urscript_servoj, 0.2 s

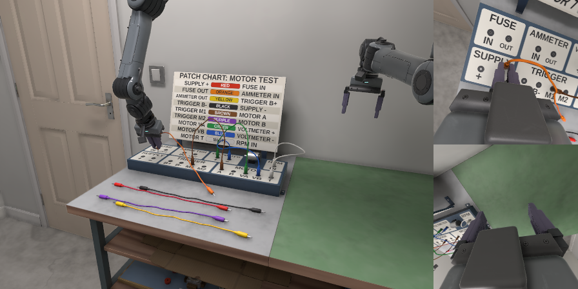R joints -2 4 -31 107 13 -103 18, 369 -78 1121, 0 2 -100, 1 -100 -2, 94. L joints -17 70 -92 72 49 -11 105, 50 604 961, 50 15 -85, 31 -95 1, 10. Torso joints 772. Base. Camera -732 -156 1353, 80 49 -34, 52 -85 1
servoj([-0.0383, 0.0617, -0.5328, 1.8741, 0.2195, -1.8002, 0.3080]) # right
rq_move(0) # right
servoj([-0.2910, 1.2233, -1.6058, 1.2601, 0.8548, -0.1865, 1.8314]) # left
rq_move(227) # left
set_torso([0.772])
set_base([0.000, 0.000, 0.0000])

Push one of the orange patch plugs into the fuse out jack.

servoj([-0.0378, 0.0611, -0.5331, 1.8732, 0.2195, -1.7995, 0.3082]) # right
servoj([-0.2835, 1.1399, -1.5547, 1.1255, 0.9337, -0.1800, 1.8314]) # left
rq_move(254) # left
